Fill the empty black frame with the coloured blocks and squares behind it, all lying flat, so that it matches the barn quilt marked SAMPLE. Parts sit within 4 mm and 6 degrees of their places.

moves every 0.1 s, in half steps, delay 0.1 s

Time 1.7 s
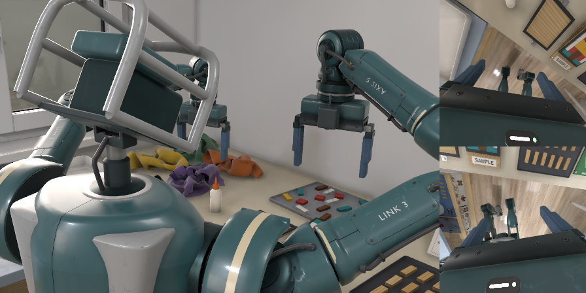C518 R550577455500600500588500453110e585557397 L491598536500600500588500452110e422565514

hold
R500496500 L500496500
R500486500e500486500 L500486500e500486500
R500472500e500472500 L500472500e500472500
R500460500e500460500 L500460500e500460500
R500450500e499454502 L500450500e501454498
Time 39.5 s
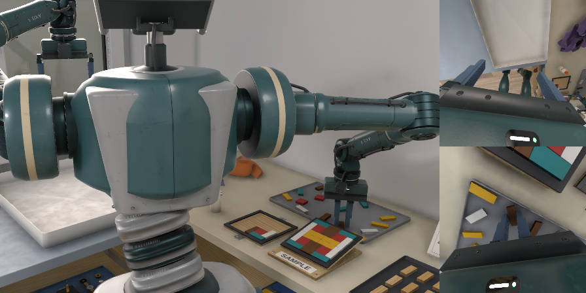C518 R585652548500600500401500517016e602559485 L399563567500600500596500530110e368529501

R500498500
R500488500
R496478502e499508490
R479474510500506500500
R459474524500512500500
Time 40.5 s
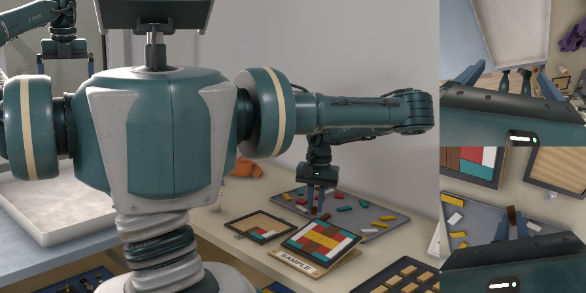C518 R562644558500600500408500538016e600559499 L399563567500600500596500530110e368529501

R405500504499528502500
R407500490500528500500
R408500481500528500500
R410502471500528500500
R412506460500528500500
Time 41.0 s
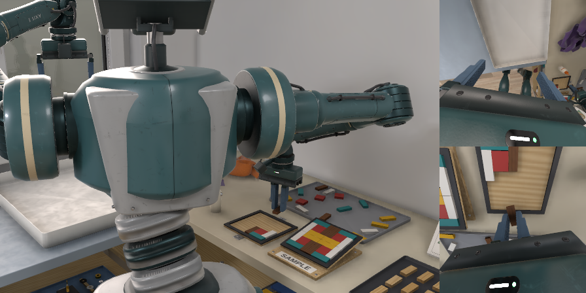C518 R537644554500600500420500560016e595559515 L399563567500600500596500530110e368529501

R420510454500526500500e472500555
R432512454499522502500
R450512463499518502500
R468514472500512500500
R484508485
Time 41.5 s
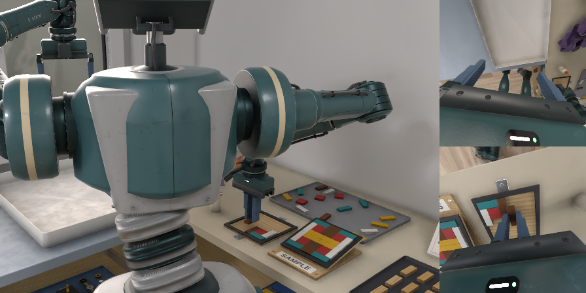C518 R521647544500600500433500574016e588561527 L399563567500600500596500530110e368529501

hold
R500500500
hold
hold
hold
R500510500500502500500
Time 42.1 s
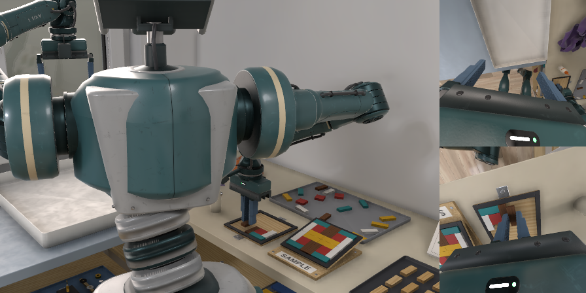C518 R520648543500600500433500574016e587561527 L399563567500600500596500530110e368529501

R500520500
R500518496
R502508494
R500502496
R499502497500500500510
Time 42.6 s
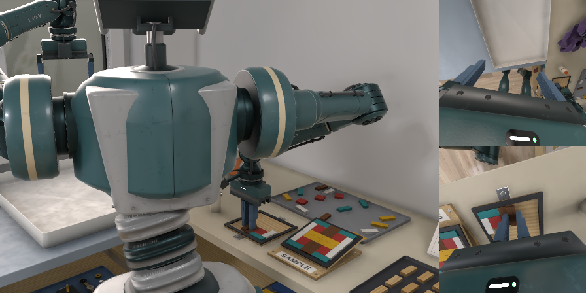C518 R520651542500600500433500575016e587562528 L399563567500600500596500530110e368529501

R501502498500500500506
R500500500
hold
R500498500
R500490500
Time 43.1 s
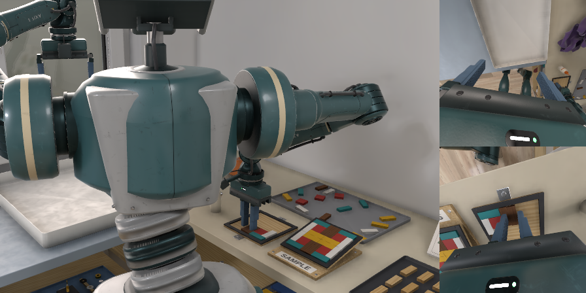C518 R520651542500600500433500575022e587562528 L399563567500600500596500530110e368529501

R501482503
R513476518500494500500
R529476540500486500500
R544482561500480500500
R554488575500476500500
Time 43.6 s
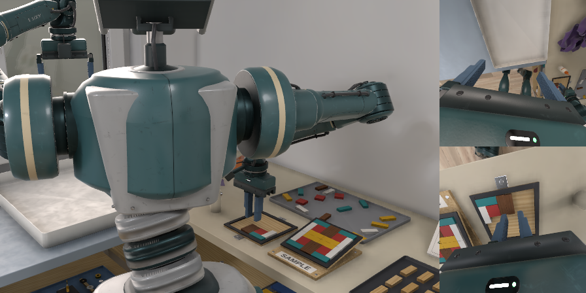C518 R526646550500600500427500569022e590560523 L399563567500600500596500530110e368529501

R562492585500472500500
R565496591500470500500
R567498592500468500500
R566500594500468500500e491494518
R565502591500470500500e486490526
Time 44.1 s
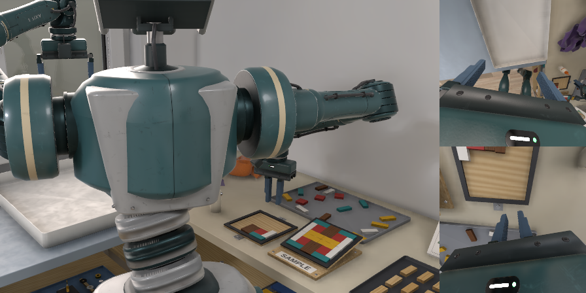C518 R543645574500600500411500547022e590559523 L399563567500600500596500530110e368529501

R565502591501470498500e478496531
R567502592501468498500
R567504592500468500500
R560510584502472501500
R551512573503476499500
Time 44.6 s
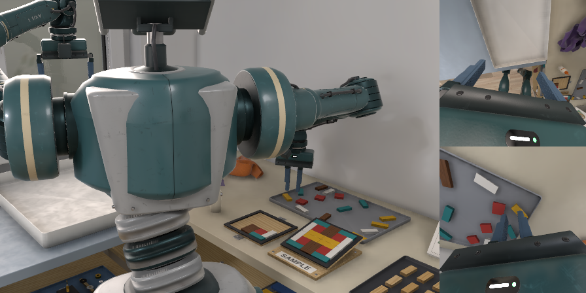C518 R560646598499600499402499521022e583559533 L399563567500600500596500530110e368529501

R538514553501482498500
R525514535501488498500
R514510516
hold
R500500500
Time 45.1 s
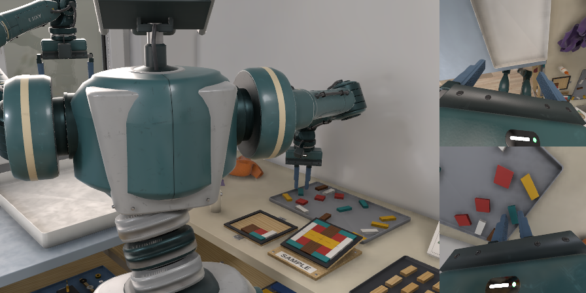C518 R566648606500600500401500512022e578562538 L399563567500600500596500530110e368529501

hold
R500502500
R500510500
R498518499500502500500
R498518499
R500512500
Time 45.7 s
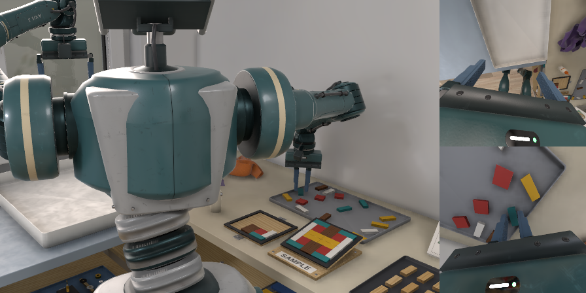C518 R566651606500600500401500512022e577563539 L399563567500600500596500530110e368529501

hold
R500502500
R500500500500500500491
hold
hold
hold
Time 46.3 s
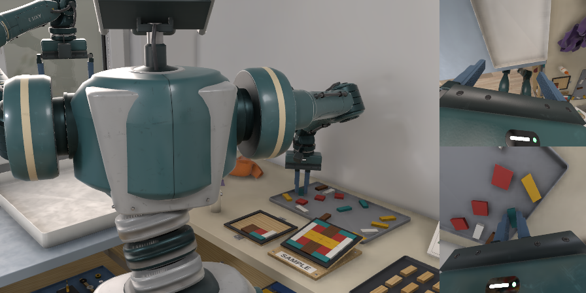C518 R566652606500600500401500513016e577564539 L399563567500600500596500530110e368529501

hold
R500490500
R497478498500498500500
R485472486500494500500
R471474467500488500500
R457480449500480500500
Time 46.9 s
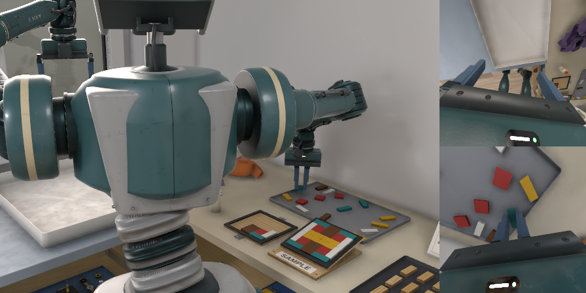C518 R564647604500600500400500509016e580561536 L399563567500600500596500530110e368529501

R447484438499474502500
R440490431499472502500
R436494426498470499500e522490473
R432496424498468499500e517490480
R432498424499468502500e512494484
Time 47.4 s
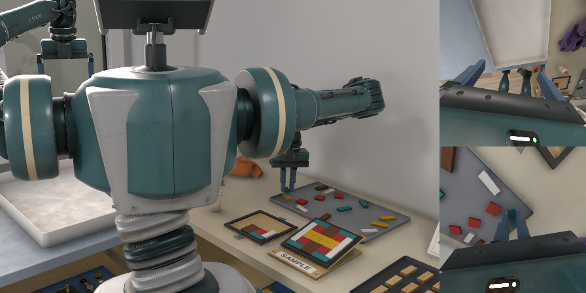C518 R549644586501600500401501484016e587558528 L400563567500600500596500530110e368529502

R434500425499470502500
R432500424499470502500
R432502424498470499500
R434502425498470499500
R434504425499468502500
